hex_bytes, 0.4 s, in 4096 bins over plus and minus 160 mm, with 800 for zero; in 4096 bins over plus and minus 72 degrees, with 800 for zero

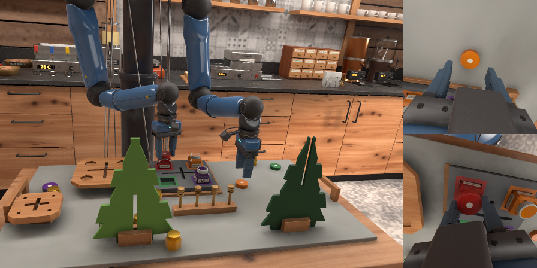R -95 450 1011, 0 100 0, 83 0 56, 43. L 181 462 950, 0 100 0, 22 0 -98, 62. Base. Camera 541, 3 34 94, 100 -8 0

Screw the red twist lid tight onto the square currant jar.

8167C880A7FE7FDD26A4180080080080080080055E800800800
